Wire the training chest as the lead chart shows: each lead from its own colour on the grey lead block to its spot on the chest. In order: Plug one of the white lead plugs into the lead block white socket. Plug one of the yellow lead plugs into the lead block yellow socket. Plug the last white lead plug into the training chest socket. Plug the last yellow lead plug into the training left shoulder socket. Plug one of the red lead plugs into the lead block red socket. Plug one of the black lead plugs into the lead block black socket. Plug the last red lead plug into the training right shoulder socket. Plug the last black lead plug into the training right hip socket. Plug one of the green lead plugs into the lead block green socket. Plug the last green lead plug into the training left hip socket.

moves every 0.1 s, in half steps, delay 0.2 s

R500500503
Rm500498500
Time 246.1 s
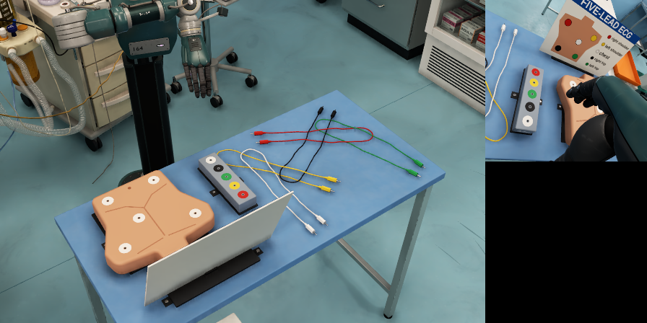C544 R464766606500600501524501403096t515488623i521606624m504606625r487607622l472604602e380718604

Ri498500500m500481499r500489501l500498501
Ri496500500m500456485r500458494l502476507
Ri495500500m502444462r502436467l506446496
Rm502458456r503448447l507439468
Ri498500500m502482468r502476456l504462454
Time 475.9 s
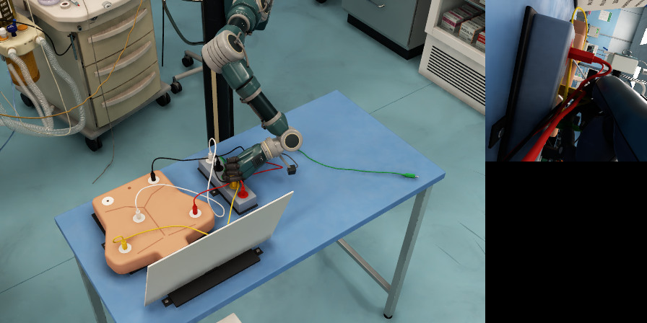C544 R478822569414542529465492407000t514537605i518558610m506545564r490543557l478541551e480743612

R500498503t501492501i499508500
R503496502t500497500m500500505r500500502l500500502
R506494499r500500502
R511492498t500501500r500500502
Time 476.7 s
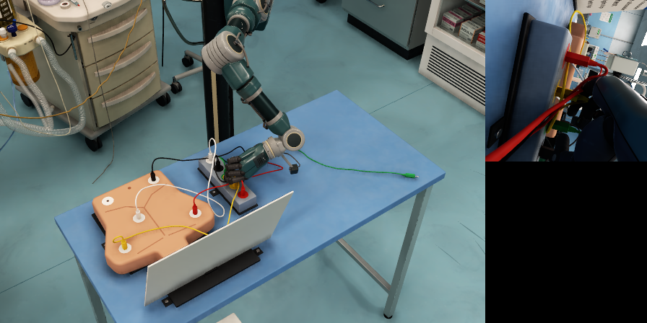C544 R480821569414542529465493407013t518528607i517568607m506544577r490541565l479539560e480743612

R556404502493500475500i500498501
R574410505490500463500m500500499e488454516
R587422507488500456500i500498500e500446517
R597436510487500450500e509450514
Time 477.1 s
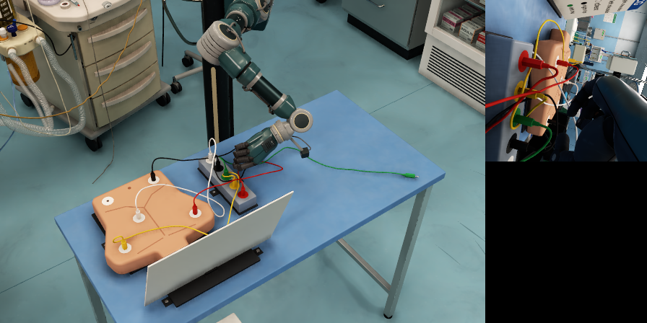C544 R488805568419552528464494407012t518528607i517567607m506544575r490540566l479539560e476736615

R605450513488498449500e507466510
R608464512486498448500
R609474511486498448500
R610482512488498449500
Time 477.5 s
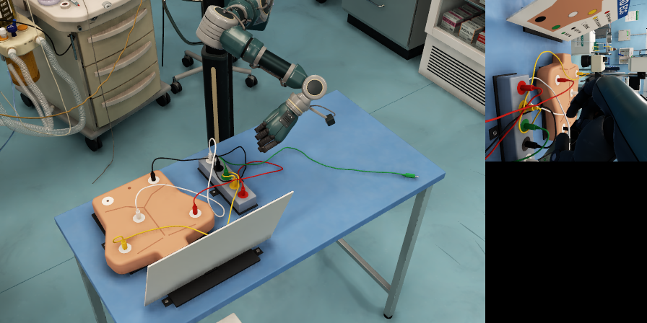C544 R509793569441578521464498407011t518528607i517566608m506544574r490540566l479539560e476725618

R611488515488498452500
R611496515489498454500
R611502515489498457500
R611508515491498461500
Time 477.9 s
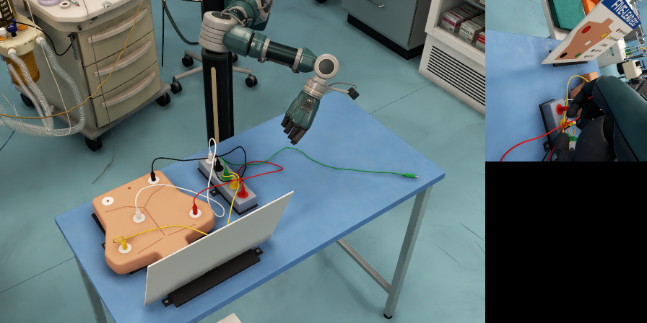C544 R533790570472595512465501406011t518528607i517566608m506544574r490540566l479539560e477730616

R611512515492498464500e542586474
R611518515491496466500e551608475
R611522515492496467500e562624484
R610528516494496471500e575626493
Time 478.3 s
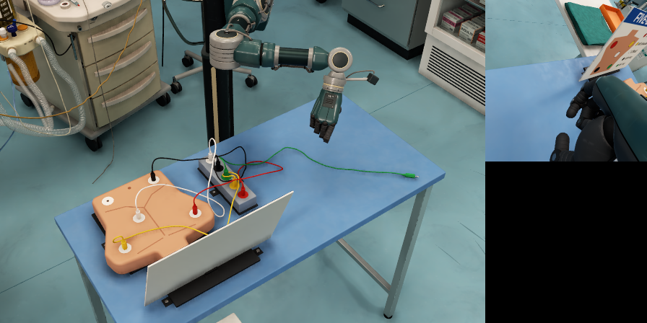C544 R557791572499600505468504405011t518528607i517566608m506544574r490540566l479539560e484743611

R610532516493498475500e582608503
R610536516494498478500e583588512
R607542517494496481500e581574518
R603550516495496484500
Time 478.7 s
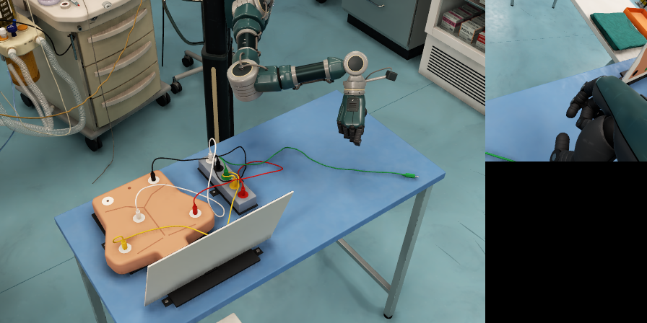C544 R581797574519598500471506405011t518528607i517566608m506544574r490540566l479539560e498768610

R599556514495498486500
R594566514497498490500e568536525
R587576514499496492500e561528525
R573586512e554524525
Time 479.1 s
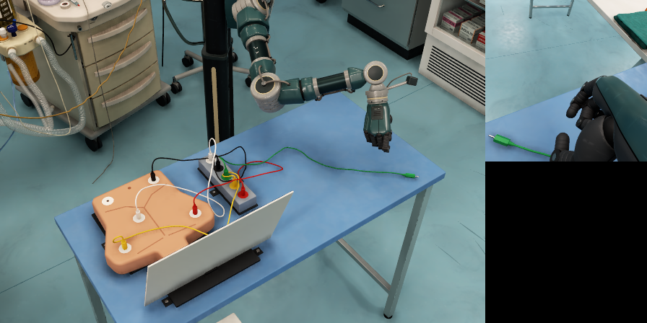C544 R603808577531595498474506404011t518528607i517566608m506544574r490540566l479539560e515782614

R558594508498498496500e545522523
R535582506
R513562502
R499532502
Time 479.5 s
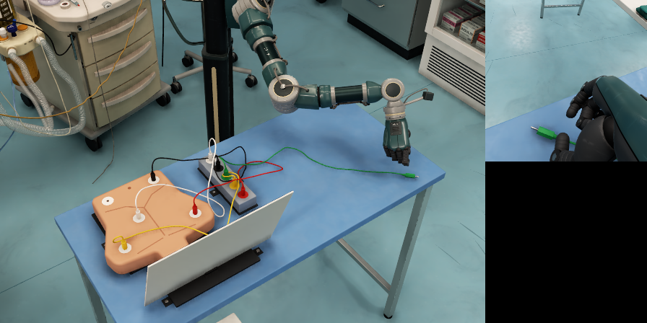C544 R620825579534594498476507403011t518528607i517566608m506544574r490540566l479539560e527787619

R496512502
hold
hold
R495514494e498496499
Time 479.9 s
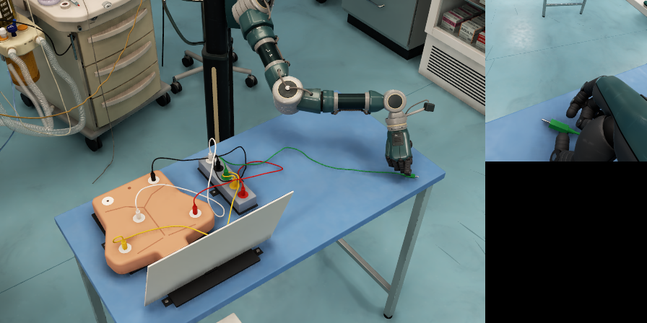C544 R622833579535594497476506403011t518528607i517566608m506544574r490540566l479539560e529789620

R492530487498498499500e496494495
R493534490e500498497
R495528496
R498522503
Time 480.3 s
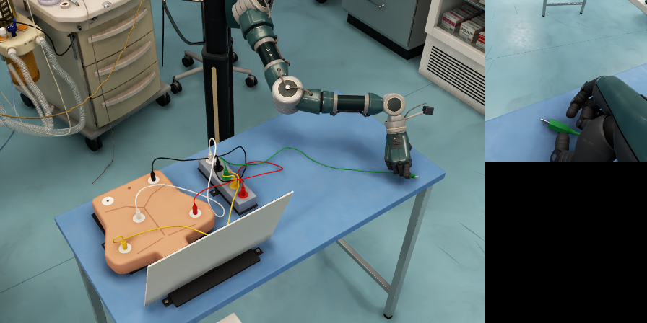C544 R621837577535594497477506403011t518528607i517566608m506544574r490540566l479539560e528789620

R498518503
R498510503
hold
Ri500501502
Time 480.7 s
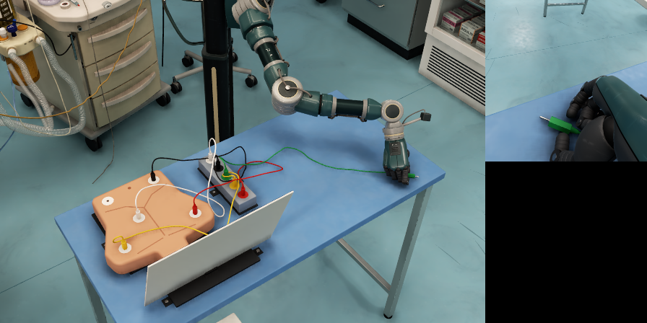C544 R621841576535593497477505403011t518528607i518565607m506544574r490540566l479539560e528789620

hold
Rt500502500i500499502
R499506504t500505500i500497502
R499504504502500501500
Ri500496501
R500504507t500502500i500496501
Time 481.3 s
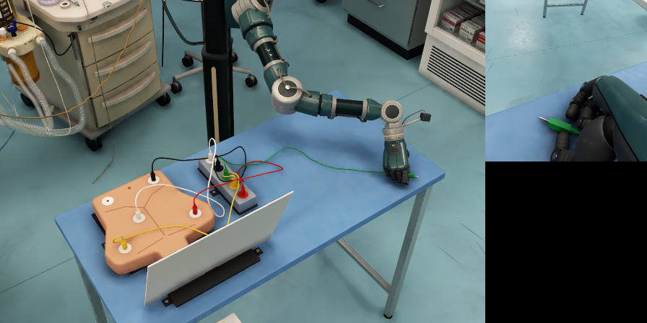C544 R621841576535594496477505403009t518530607i518563607m506544574r490540566l479539560e528789620

Rt500502500i500496501
R498502506t500500499i500501501
Rt500507496i501494497m500500499r500500499l500500498
R499502504t502515490i503486491m500500497r500500497l501500497
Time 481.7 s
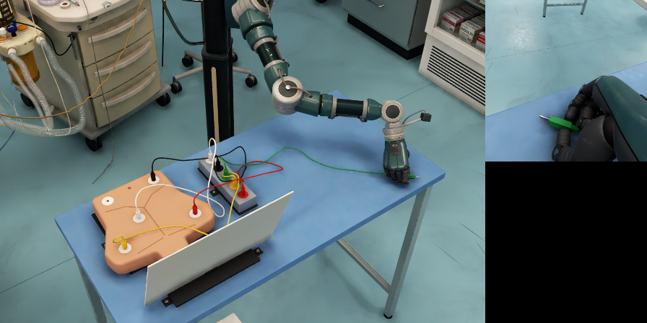C544 R621841576535594497477505403003t518533607i518559607m506544574r490540566l479539560e528789620

Rt503521486i504480486
Rt503519488i504482488m500500497r500500497l501501497
Rt502521488i504481489m500500497r500500497
Rt502521487i504480488m500500497l500500498
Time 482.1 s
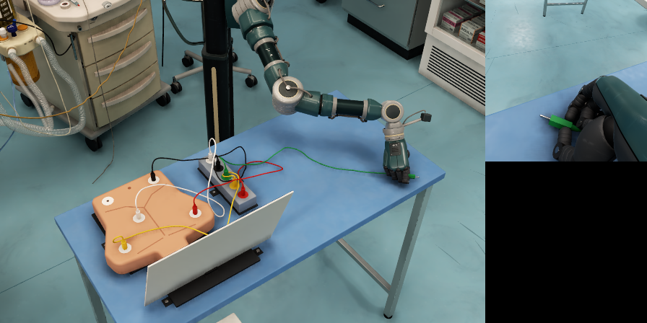C544 R621841576535594497477505403000t518535605i519558606m507544572r490540564l479539557e528789620

Rm500500497r500500497l500500498
Ri504480486m500500497l500500498
hold
Rm500500497r500501497l500501498
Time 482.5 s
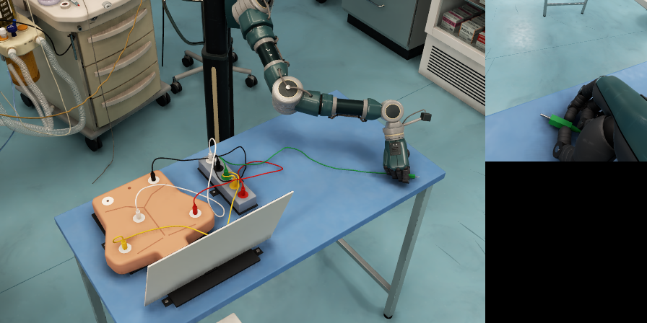C544 R621841577535594497477506403000t518536606i519558607m507544568r490540561l479540555e528789620

hold
hold
R498494503i504480486m500501498r499501499l500501499
R498484503
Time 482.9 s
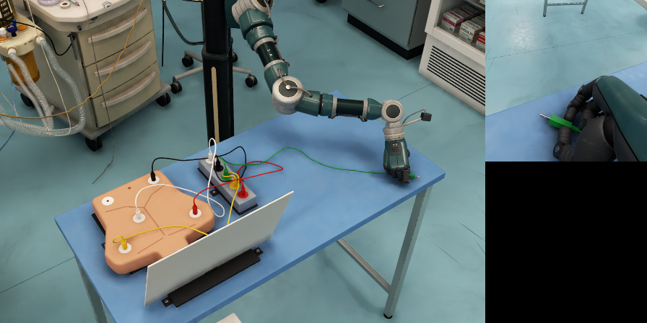C544 R621841577535594497477506403000t518536606i519558607m507544565r490541557l479541552e528789620

R498462503
R498440503t502517490i504483488m500501499r500501499l500501499
R498418503t501512493i503486491m500501498r500501498l500501498
R498408503t500508496i502490494
